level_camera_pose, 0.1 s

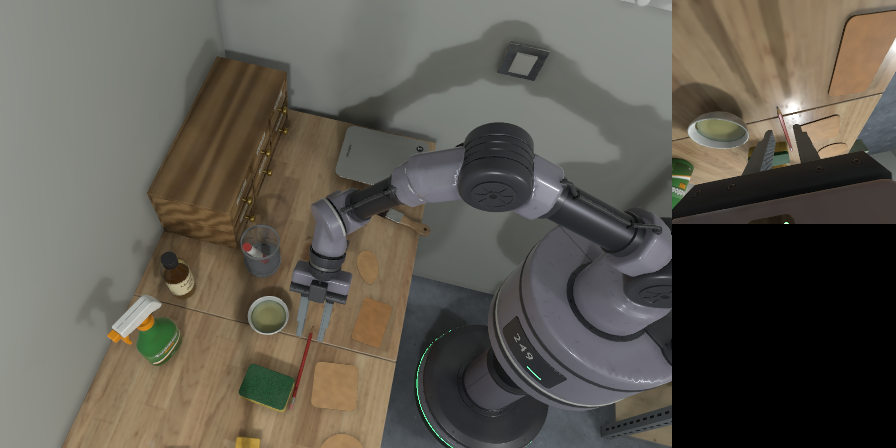R 14 1023 328, -14 81 -56, 97 0 -24, 32. Camera 1069, 5 87 49, 100 -6 0
R503756332486581444597500476032

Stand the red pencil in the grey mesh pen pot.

R503761331486582444597500477032
